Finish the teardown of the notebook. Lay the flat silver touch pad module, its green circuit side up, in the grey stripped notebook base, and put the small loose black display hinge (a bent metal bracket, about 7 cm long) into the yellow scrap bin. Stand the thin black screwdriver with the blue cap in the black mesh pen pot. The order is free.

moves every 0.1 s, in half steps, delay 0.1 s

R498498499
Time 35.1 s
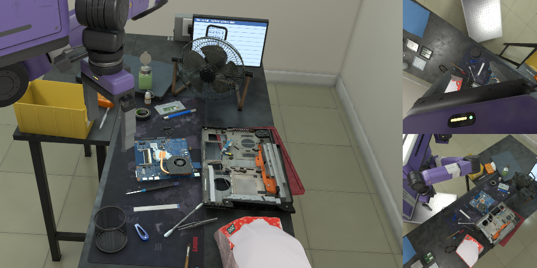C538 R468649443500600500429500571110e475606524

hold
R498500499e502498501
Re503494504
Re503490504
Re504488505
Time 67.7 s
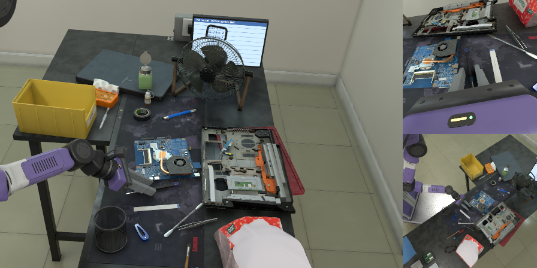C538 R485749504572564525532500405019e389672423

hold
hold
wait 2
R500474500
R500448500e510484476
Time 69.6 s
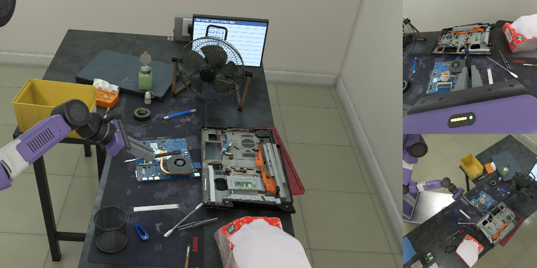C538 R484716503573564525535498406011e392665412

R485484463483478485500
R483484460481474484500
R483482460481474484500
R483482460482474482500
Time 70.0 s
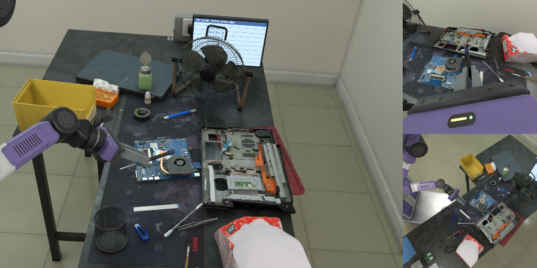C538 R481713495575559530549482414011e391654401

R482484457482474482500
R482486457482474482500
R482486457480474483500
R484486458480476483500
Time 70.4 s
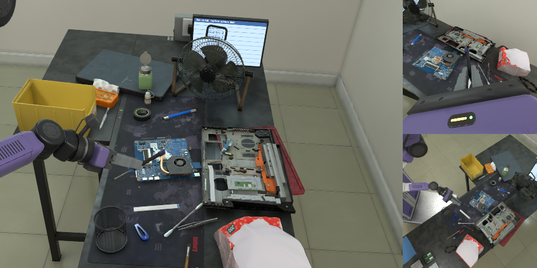C538 R476710486576554537561463430011e387640392

R484488458482476482500
R483490460482474482500
R483490460482474482500
R483490460482474482500
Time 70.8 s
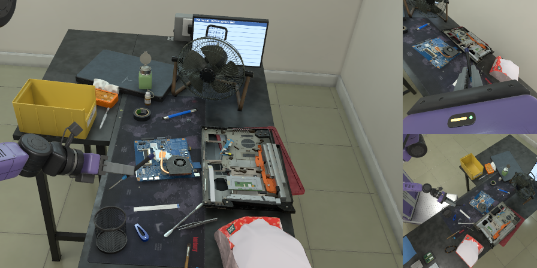C538 R472707476575550544567445449011e379629387

R485490463481474481500
R488492471480474483500
R491492478481474484500
R493492483482474482500
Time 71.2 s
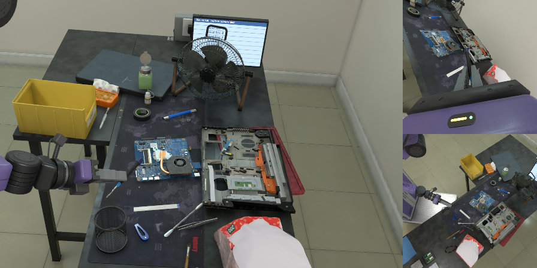C538 R469706469571548551566430473011e365624390

R495492488482474482500
R497494492480476483500
R497494494480474483500
R497494494482474482500
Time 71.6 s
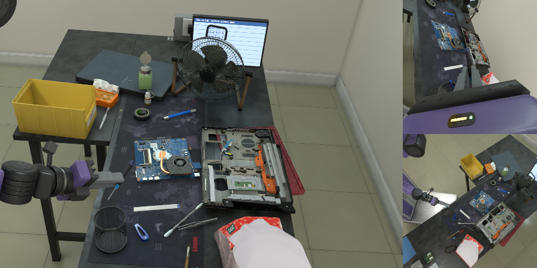C538 R467705465567547557559420497011e352631400

R497494494482474482500
R498494495481474484500
R497494492481474484500
R497494494482474482500
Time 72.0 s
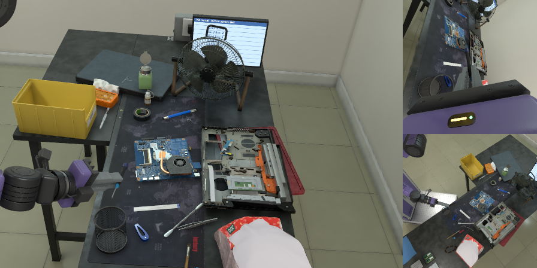C538 R466704464561548564547414520011e351634403

R497496494482476482500
R497496492480476483500e513494489
R497494492480474483500
R497494494481474484500
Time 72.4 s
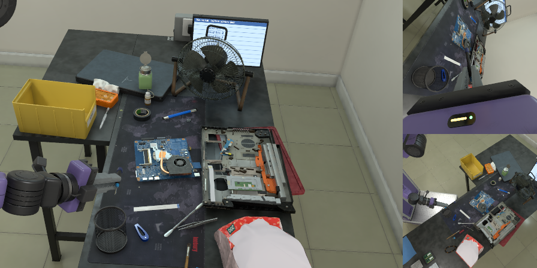C538 R466703462554550567529413541011e352634402

R497496492482474482500
R496496491482474482500
R496496491481474484500
R497496492480474483500e515486483
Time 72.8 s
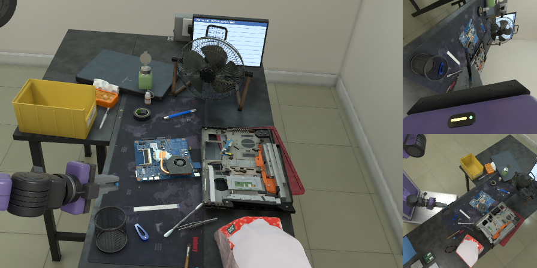C538 R465702460547553570508418557011e355634400

R497496494481474481500
R497496494482474482500
R497498494481476484500
R495498493480476483500
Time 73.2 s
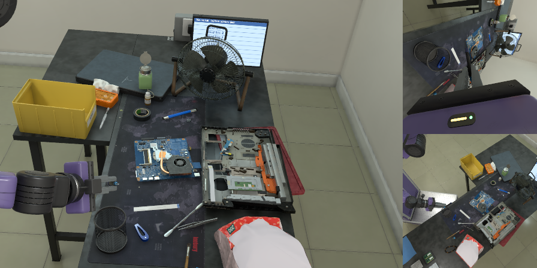C538 R464702459540558571484428568011e358632397

R495496493480474483500
R497496494481474484500e504506500
R497498494482474482500
R497498494482474482500
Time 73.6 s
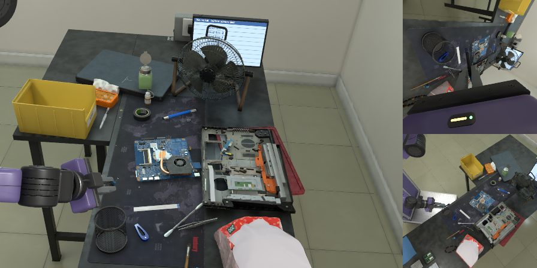C538 R463701457534564568462443573011e360631395

R495498493481474484500
R497496492480476483500
R499496493481476481500e500508504
R497498492482474482500e495522513
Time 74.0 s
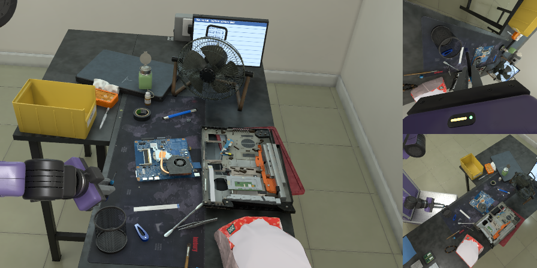C538 R462701455530570565441460570011e362629393

R497498494481474484500
R497498492480474483500
R497498492480474483500
R497496494481476484500e498506504
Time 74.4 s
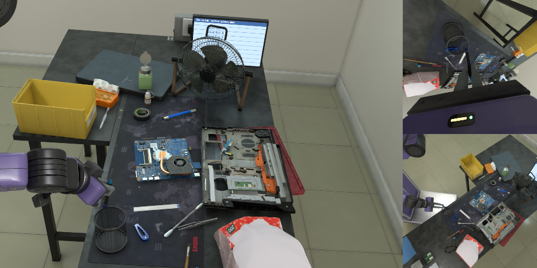C538 R462701454527576559424480561011e363630394

R497496494483478485500e490522515
R497498492487480486500
R498498495489484490500
R499498497494492495500
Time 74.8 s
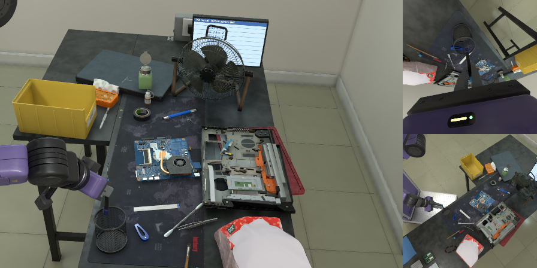C538 R461701452526580554412496548011e362632395

R500498500
hold
hold
R502526505495500502500
R504558509488500505500
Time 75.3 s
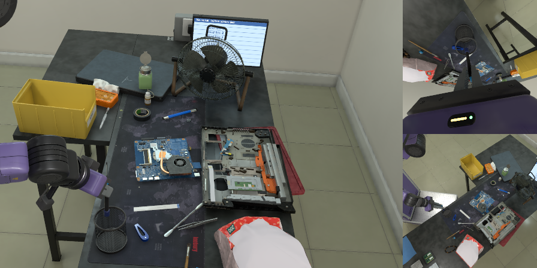C538 R461701452526581552411500545011e362631395

R508576511486500506500
R506584510483500507500
R506580510485500508500
R504568509488500505500
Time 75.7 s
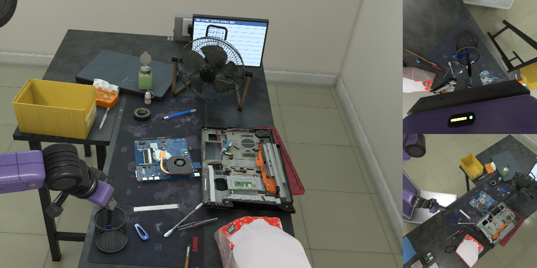C538 R463717454522587544411500545011e369639396

R502548505492500503500
R501528503
R501514503
hold
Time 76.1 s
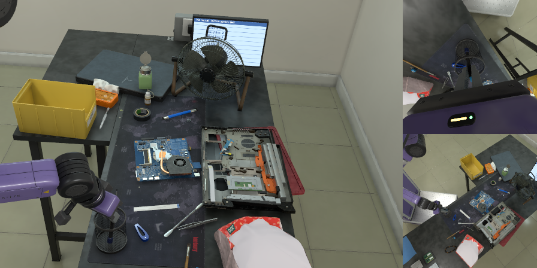C538 R464729455519590539411500545011e374645398

hold
R498498499500500500513
hold
hold
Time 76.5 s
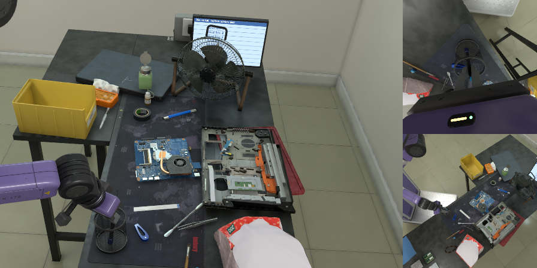C538 R464729455519590539411500545012e374645398

hold
hold
hold
hold
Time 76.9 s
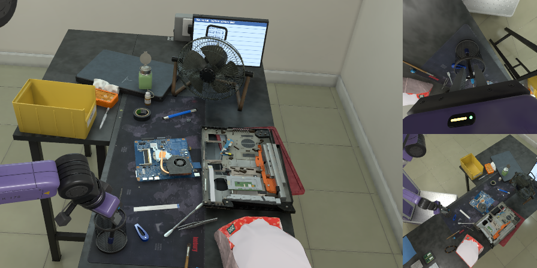C538 R463729455519590539411500545024e374645398

R496480491
R490460477500500500513
R483450462
R476446451500500500540
